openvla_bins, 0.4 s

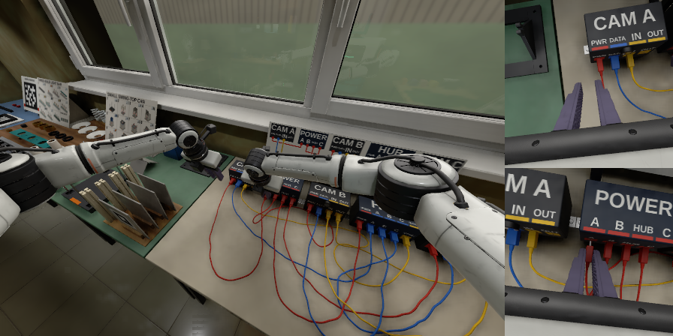R 55 108 671, 16 47 87, 91 27 -32, 12. L -141 32 677, 17 47 86, 91 27 -32, 23. Base. Camera 568, 0 -76 -65

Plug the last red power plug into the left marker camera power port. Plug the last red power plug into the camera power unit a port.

130 124 132 129 128 128 0 128 128 128 128 128 128 45 128 128 128
